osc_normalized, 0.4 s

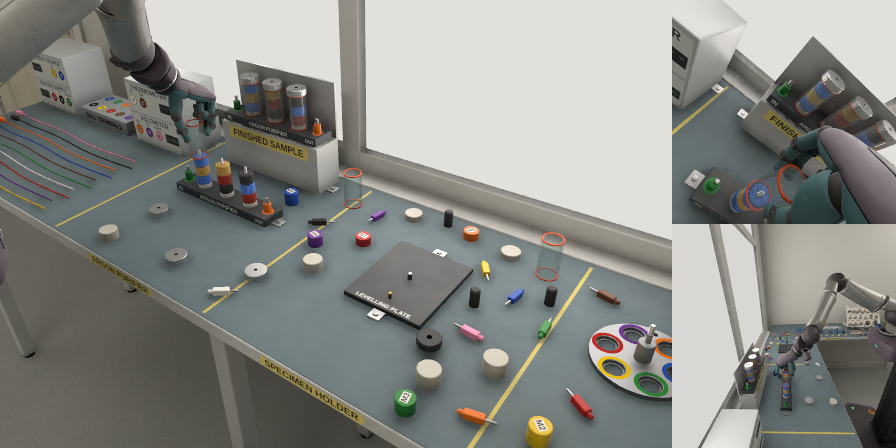R 587 291 149, 0 -2 -100, 97 22 0, 31, tips 15 23 124, 24 69 125, 6 69 125, -10 43 56, -22 42 51. Base. Camera 103 -806 665, 51 66 -55, 78 -63 -4

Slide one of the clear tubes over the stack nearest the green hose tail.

[-0.004, -0.003, -0.032, 0.000, 0.000, 0.000, 0.66, 0.000, 0.000, 0.000, 0.000, 0.000, 0.000, 0.001, -0.008, -0.002, 0.000, 0.000, 0.000, 0.000, 0.000, 0.000, 0.000, 0.000, 0.000]
